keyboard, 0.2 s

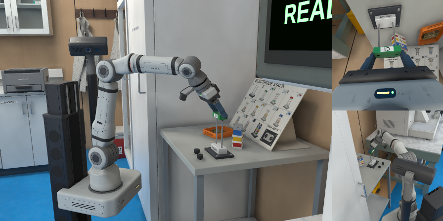R 211 255 1121, 55 83 14, -24 0 97, 71. Base. Camera 430, 0 21 98, 100 2 0

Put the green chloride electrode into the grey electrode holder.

> f20 x9
